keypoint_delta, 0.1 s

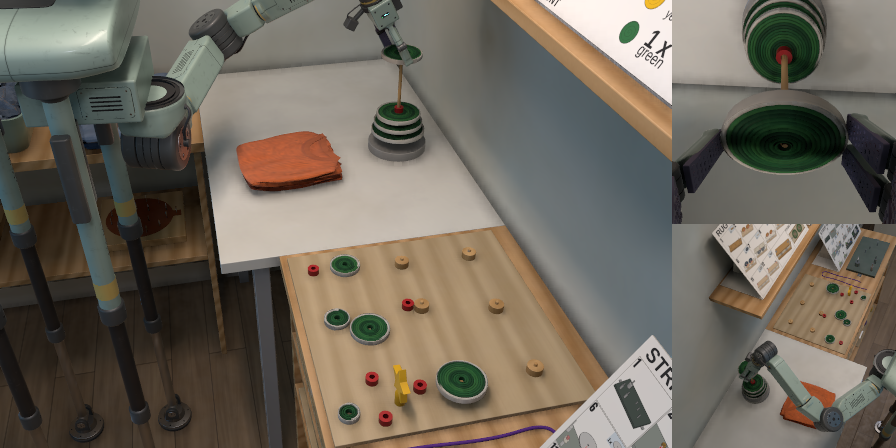R 148 670 1556, 44 89 12, -26 0 96, 94. Base. Camera 1728, 0 60 80, 100 0 0

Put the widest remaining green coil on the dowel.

R500526500497500510503500490 B500500500
